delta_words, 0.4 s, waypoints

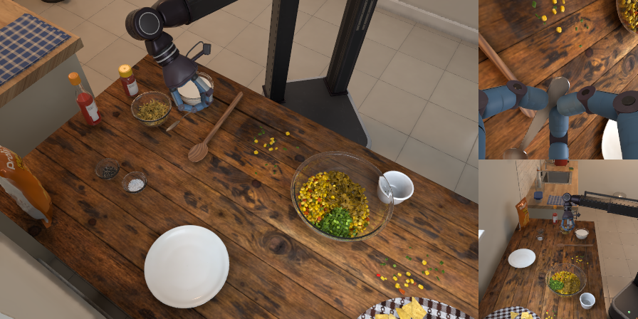R -80 759 664, 52 81 -28, -7 -29 -95, 6, tips 0 -19 133, 6 4 132, -6 4 132. Camera 916, 1 83 55, 100 -1 0

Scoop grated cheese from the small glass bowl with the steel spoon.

R left 72 up 29 away 14 tipaway 11 cw 26 tipright 18 close 6t500503498i497498497m504497497
